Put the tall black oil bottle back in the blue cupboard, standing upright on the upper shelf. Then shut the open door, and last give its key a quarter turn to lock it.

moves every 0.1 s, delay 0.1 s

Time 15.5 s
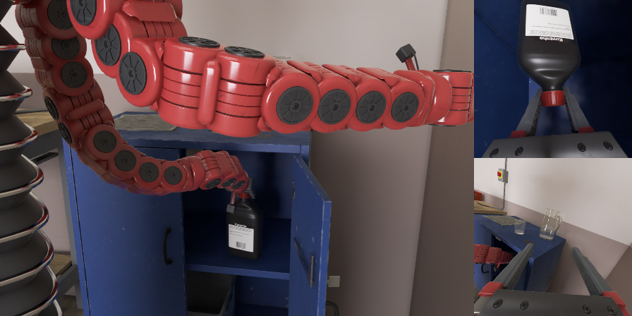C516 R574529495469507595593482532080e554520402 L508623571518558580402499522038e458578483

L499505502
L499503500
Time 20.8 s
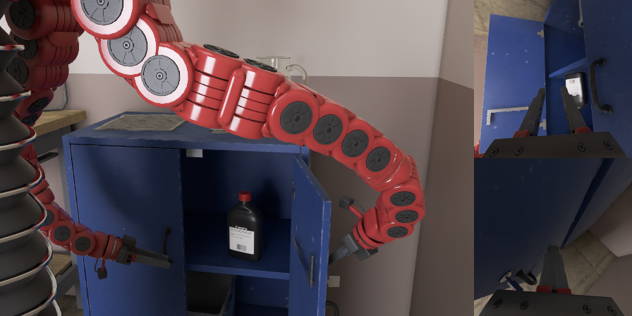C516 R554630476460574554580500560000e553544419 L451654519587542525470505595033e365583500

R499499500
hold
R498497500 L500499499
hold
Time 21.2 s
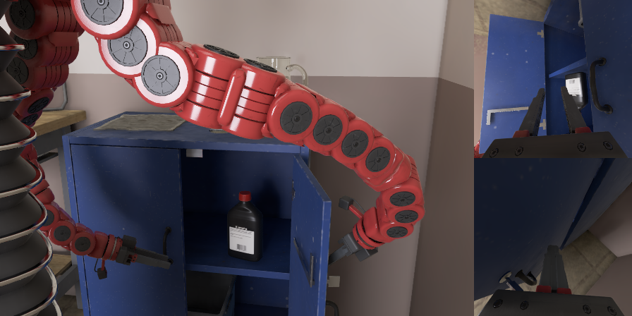C516 R554630476460574554580500560000e553544419 L451654519587542525470505595033e365583500

hold
R499499500
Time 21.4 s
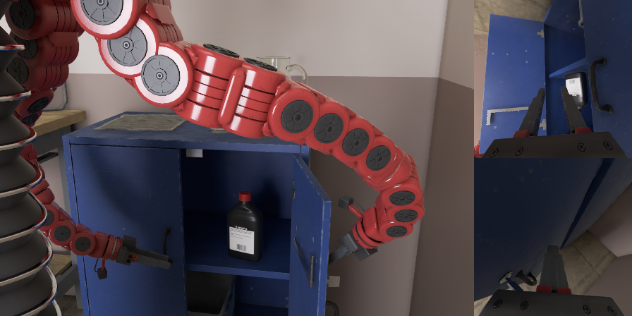C516 R554630476460574554580500560000e553543419 L451654518587542525470505595033e365583500

hold
hold
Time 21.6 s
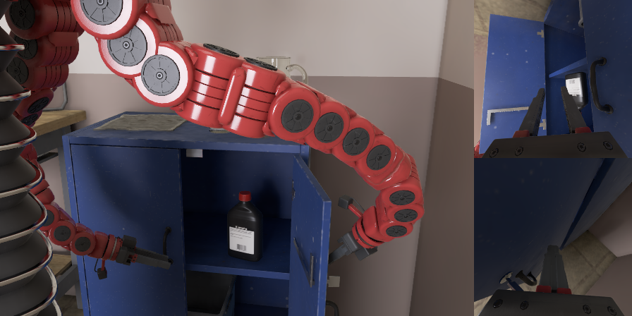C516 R554630476460574554580500560000e553543419 L451654518587542525470505595033e365583500

R497499499500499501500
R494499499500498501500
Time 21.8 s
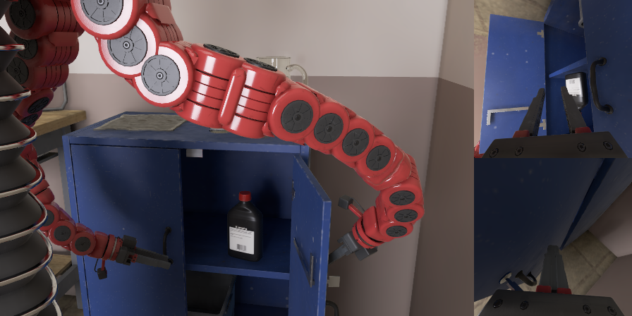C516 R554630476460574554580500560000e553543419 L451654518587542525470505595033e365583500

R489501499500496502500
R484502499500495503500
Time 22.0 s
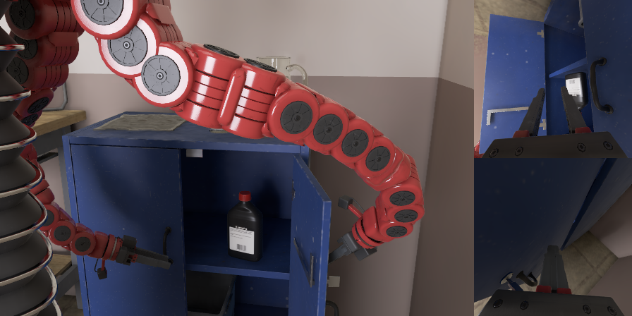C516 R553630476459574553580500561000e553544419 L451654518587542525470505595033e365583500

R478505499500494504500
R473506498501494505500
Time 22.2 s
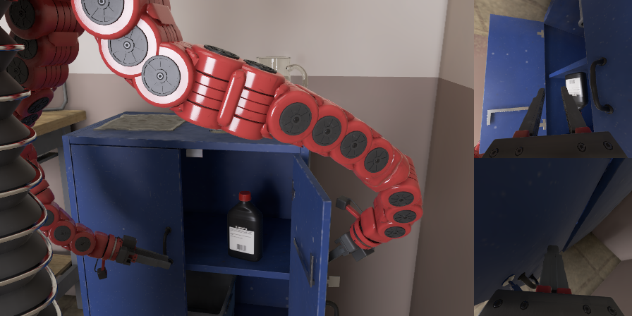C516 R550630476456573552577502563000e552545420 L451654518587542525470505595033e365583500

R467508500501494505500
R464509502502495504500
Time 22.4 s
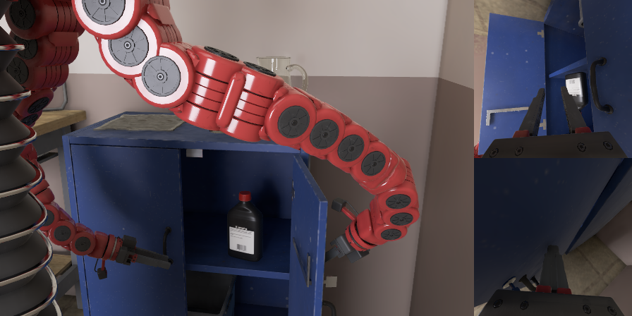C516 R548631476453572551576503565000e551547421 L451654518587542525470505595033e365583500

R462508504502495503500
R460507506503496503500e488509502
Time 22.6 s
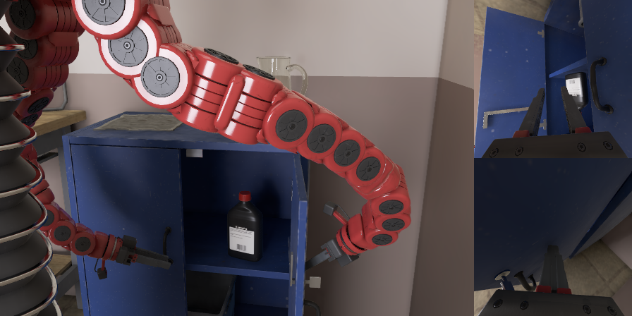C516 R541633476449570550573505568000e550549422 L451654518587542525470505595033e365583500

R457505509503496504500e486509504
R457504512503497504500e485509506
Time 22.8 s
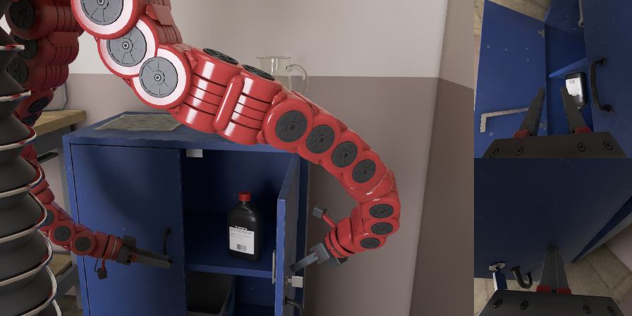C516 R532635478445568549570505571000e548550422 L451654518587542525470505595033e365583500

R456501516503497504500e485507510
R455500519503498504500
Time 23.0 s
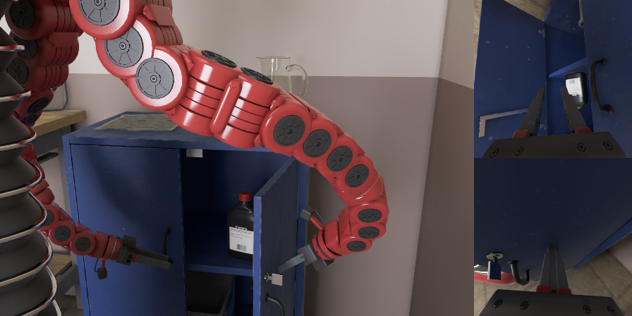C516 R525636480443565549569506572000e545551423 L451654518587542525470505595033e365583500

R456500522503499503500
R459499525503499503500
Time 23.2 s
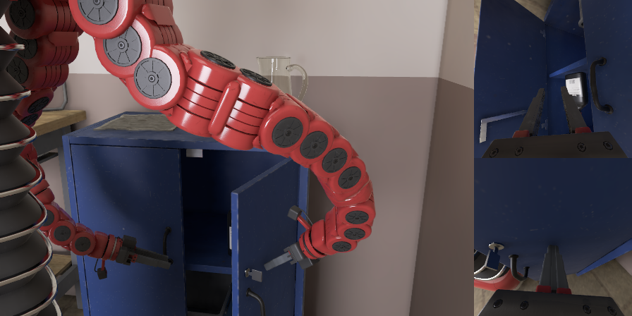C516 R517637484440563550567506574000e542553425 L451654518587542525470505595033e365583500

R462499527503500502500
R465499529503501502500
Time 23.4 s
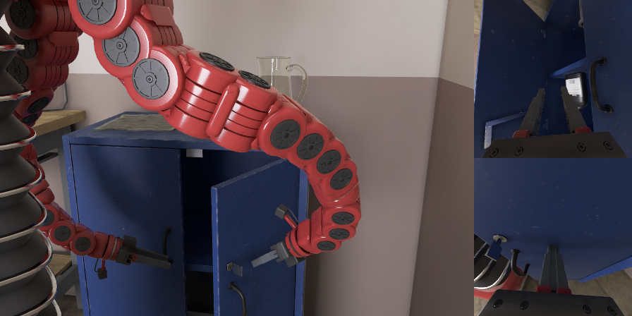C516 R509637489439561551567506574000e539554428 L451654518587542525470505595033e365583500

R470499530503502501500
R472498531503502501500
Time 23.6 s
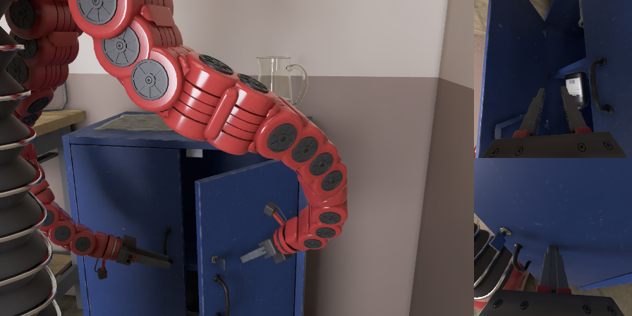C516 R504637493438560551567505574000e536555431 L451654518587542525470505595033e365583500

R475499532502503501500
R479499532502504500500
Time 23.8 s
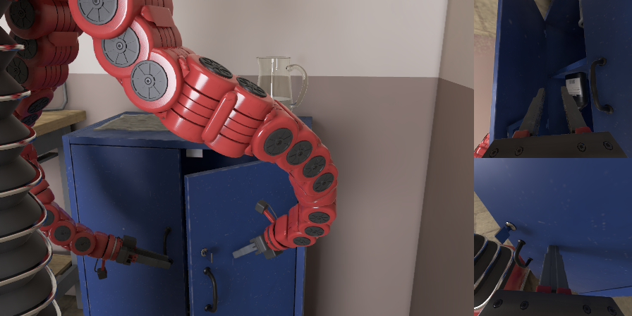C516 R498637500438558553568504573000e532557434 L451654518587542525470505595033e365583500

R483499532502505499500
R486499531502505499500
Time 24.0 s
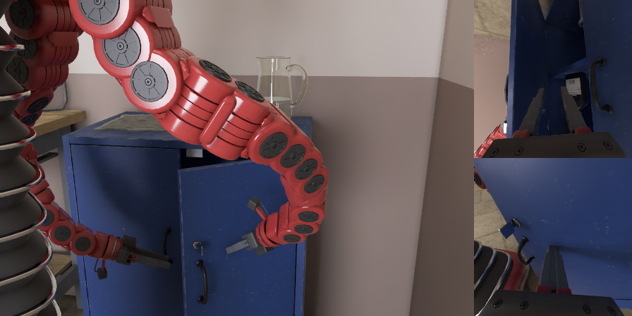C516 R494637506439557555569504572000e529559438 L451654518587542525470505595033e365583500

R488499530502505499500
R489499529502505499500
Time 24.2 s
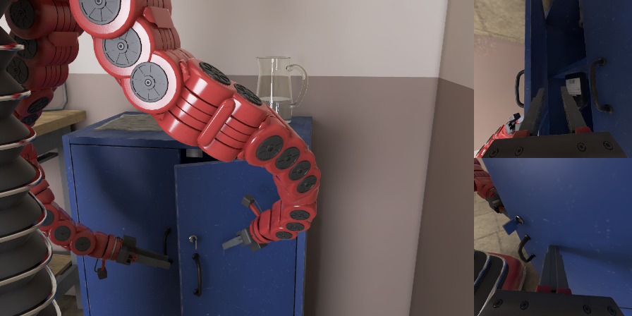C516 R491637512441557558571503570000e526560441 L451654518587542525470505595033e365583500

R491499527502505499500
R493499525501505498500
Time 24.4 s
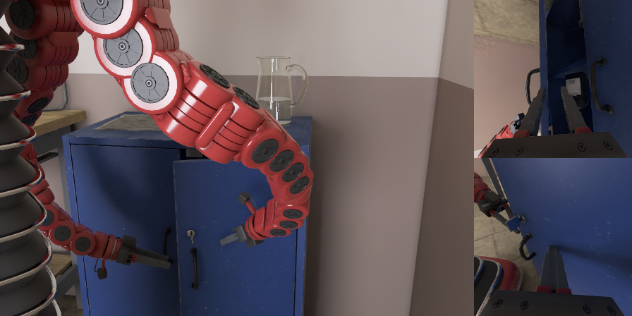C516 R490637518443556560573502568000e523561444 L451654518587542525470505595033e365583500

R495499524501505498500
R497499523501506498500
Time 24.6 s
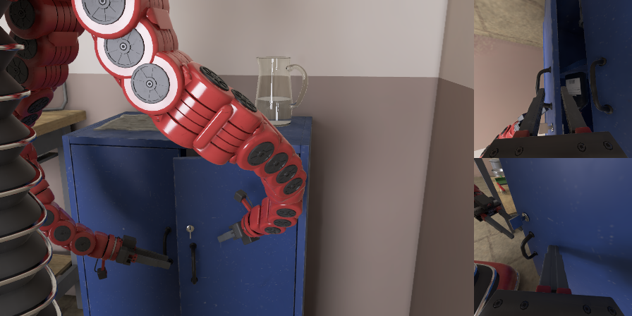C516 R488637523445556562575501566000e521562446 L451654518587542525470505595033e365583500

R498499522502506498500
R498499520501505498500
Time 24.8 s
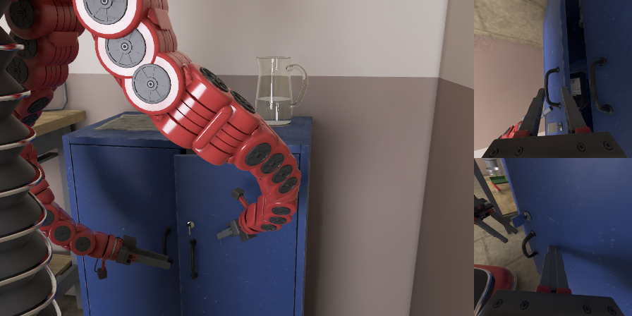C516 R488637526447557563577500564000e519562449 L451654518587542525470505595033e365583500

R498498517501504498500
R498498515501504498500
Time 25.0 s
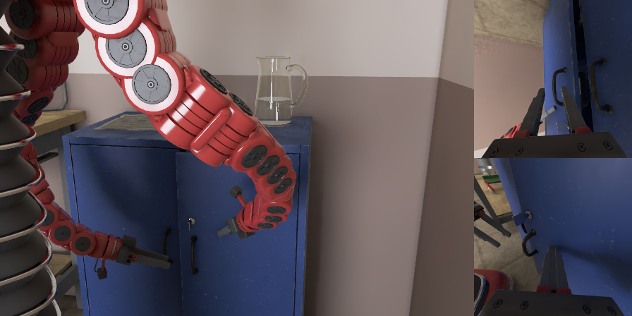C516 R488637530450557566579499561000e516563450 L451654518587542525470505595033e365583500

R500499512501504498500
R500499510501504498500
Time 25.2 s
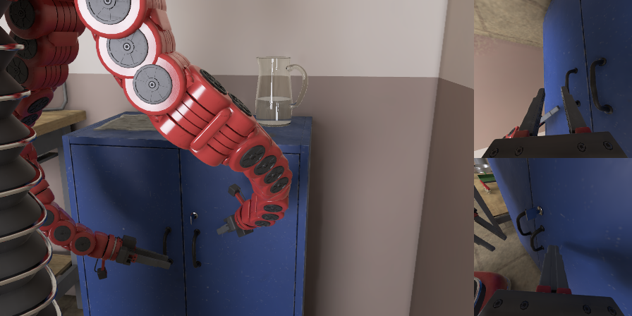C516 R487637534452557567580498559000e515563452 L451654518587542525470505595033e365583500

R501499507
R500498505
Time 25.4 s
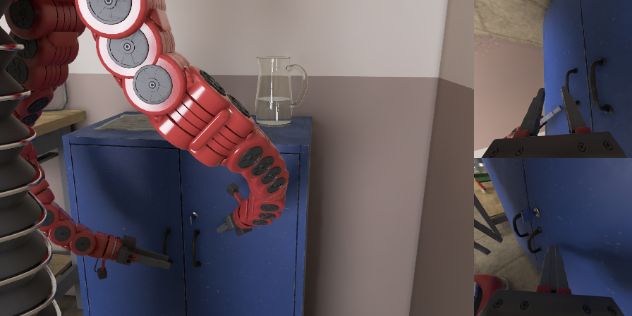C516 R487637536455558568582496557000e513564453 L451654518587542525470505595033e365583500

R500498502500501499500
hold
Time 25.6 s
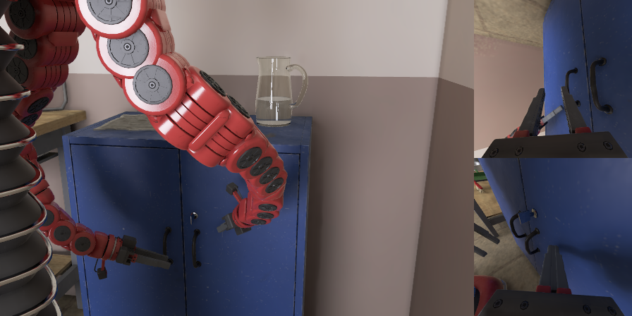C516 R487637538456558569583496556000e513564453 L451654518587542525470505595033e365583500

hold
R500499499
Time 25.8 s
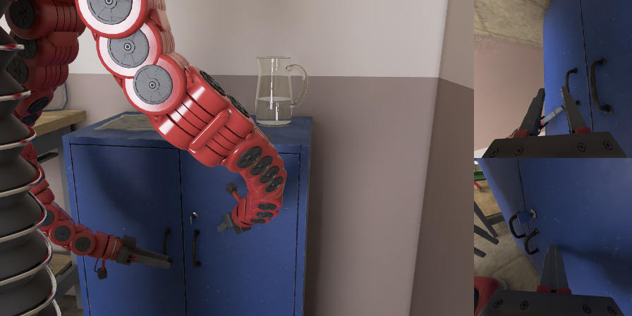C516 R487637538457558569583495556000e513563454 L451654518587542525470505595033e365583500

hold
L500499500500500499500
R500500498 L501499500501499499500
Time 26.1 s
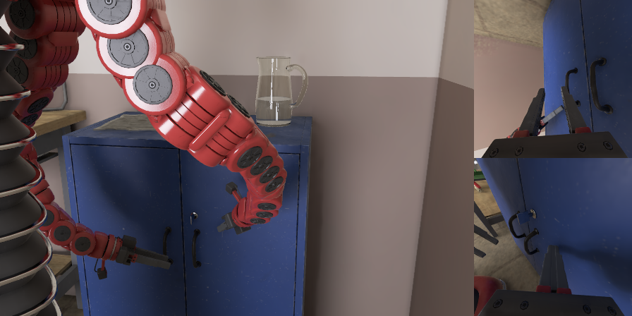C516 R487637538457558569583495555000e513563454 L451654518587542525470505595033e365583500

R500500496500499500500 L502498501501497498500
R501502493499499500500 L503496503502494496500
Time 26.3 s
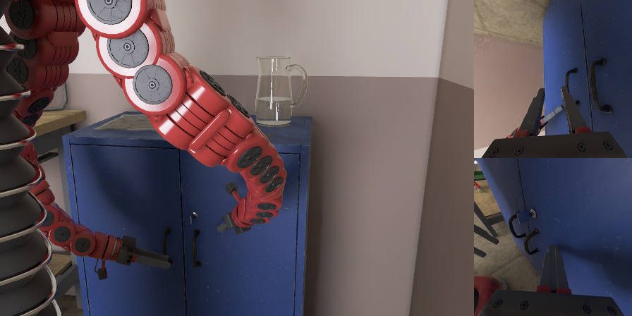C516 R487637538457558569583495555000e513563454 L451654519588541526470504595033e365583500

R501502489498498500500 L505494505504491494500
R502504486498498500500 L507493507506487492500
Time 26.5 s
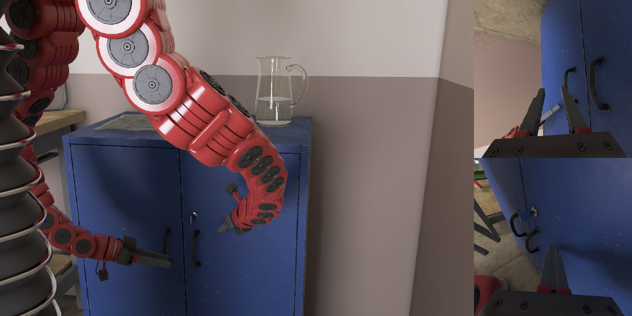C516 R488637537457559568583496556000e513563453 L451653519588538530466504594033e365584498

R502505483498497501500 L509491508506484492500
R501506482497497501500 L509490509507483491500
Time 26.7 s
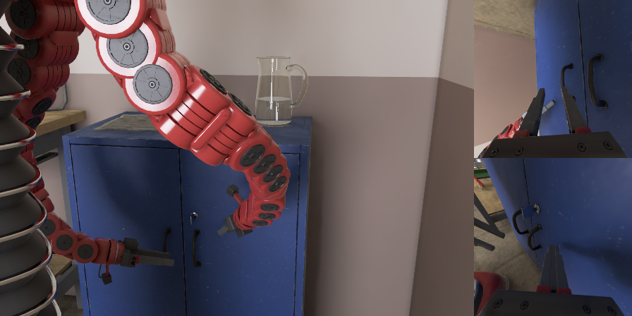C516 R488638535456559567582496557000e514563452 L453652520587534536461503592033e367587493

R501506481497497501500 L509488509507482491500
R502506481497497501500 L508489509508481492500
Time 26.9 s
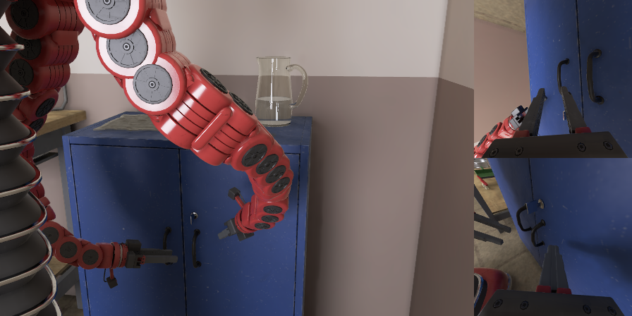C516 R488640531454560565581498559000e516563451 L455650522583526549449502586033e370590487

R503507481 L508486509507480493500
R503506482498498500500 L510485507507480494500
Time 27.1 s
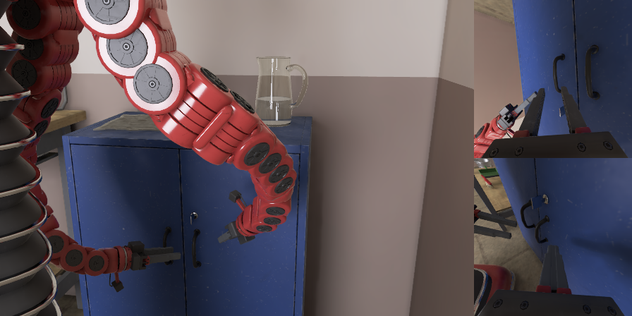C516 R488641527452561563580500560000e517563450 L456648524578519560439501579033e374593480

R502506481497498500500 L508484507507479495500
R502506481497498501500 L509483506506479495500
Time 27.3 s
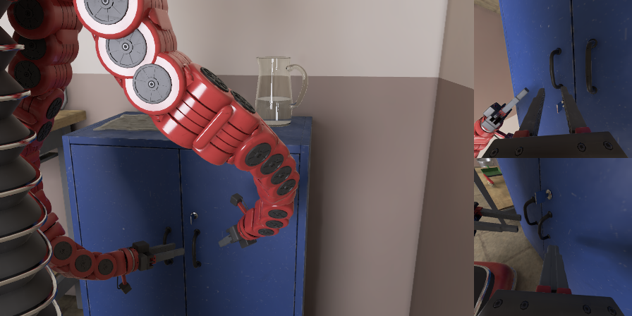C516 R489642524452562562579500561000e518563448 L458646526570514570430501571033e379596474

R502507480498498501500 L507482507506479496500
R502506480498498501500 L508480506505479497500
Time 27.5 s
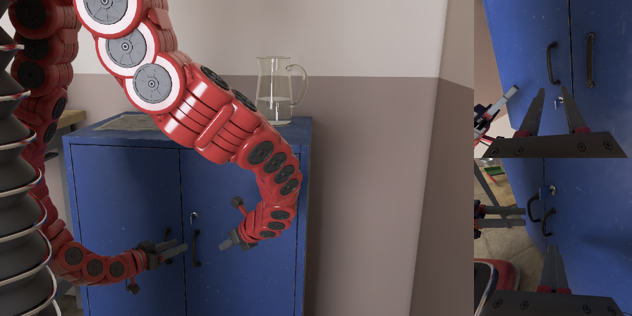C516 R489643521451562561579502562000e519563447 L459643527563510577423500563033e386597468

R501506480498498501500 L508479506505479498500
R502505481498498501500 L507478505504479498500
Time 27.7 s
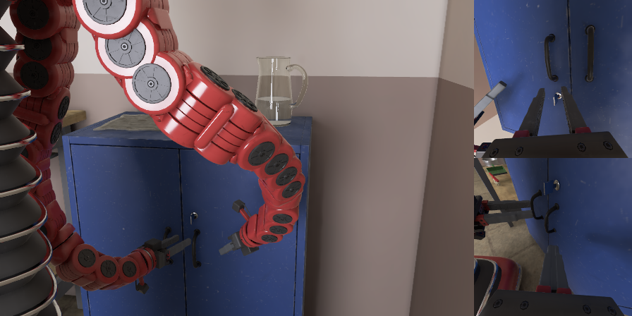C516 R489645517449563559578503563000e521563445 L461639528550505587413500550033e393598463

R502505482498498501500 L507479504504480498500
R502503484 L505480504503482499500
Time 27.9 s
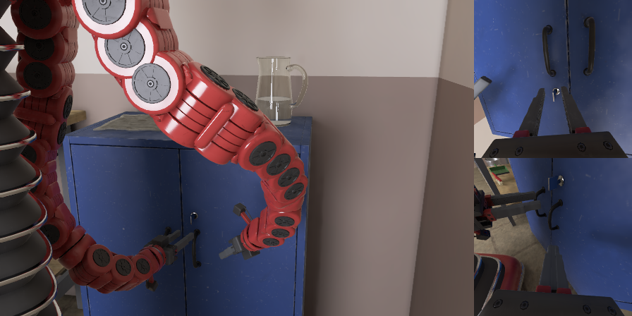C516 R490646513448563558577504564000e522564444 L463635529538503592407500538033e401598459

R500502487498499501500 L504483502502485499500
R500501491 L503486502502489500500
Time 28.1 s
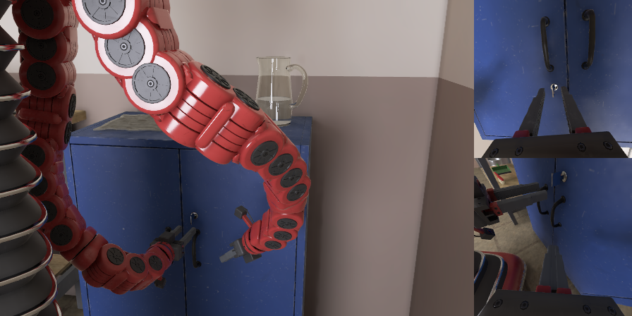C516 R490647511448563557577505564000e523564442 L464632530528501596404500528033e408598456

R499501494 L501491500501493500500
hold
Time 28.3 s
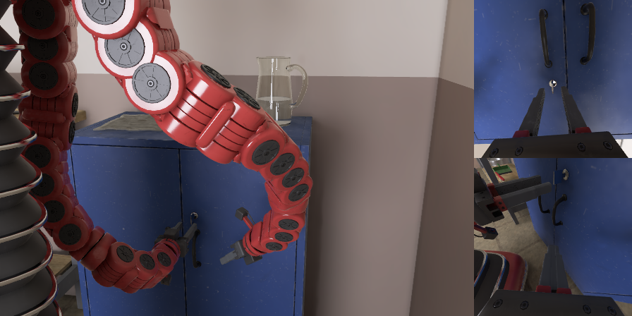C516 R490647509447564556576506564000e523564441 L464630530522500598402500522033e413597454

L500497500500498499500
hold
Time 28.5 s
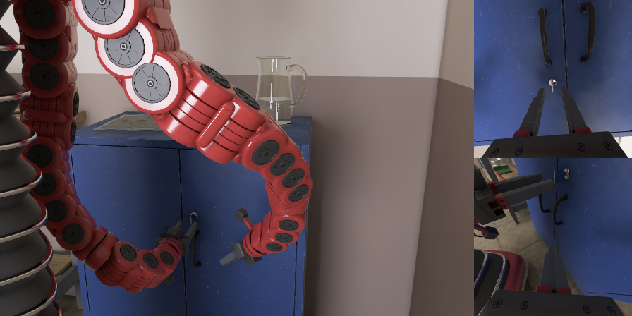C516 R490648509447564556576506564000e524564441 L465629530519500598402500519033e415597453

hold
hold
